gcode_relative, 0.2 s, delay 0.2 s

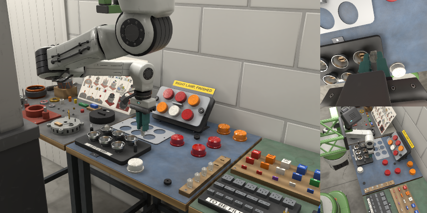R 596 243 104, 0 0 -100, 1 -100 0, 18. Base. Camera -261 -526 613, 73 59 -35, 63 -78 2

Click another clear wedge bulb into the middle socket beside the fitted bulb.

G91 G1 X-8.1 Y39.4 Z0.8 A0.0 B0.0 C0.0 S0.0
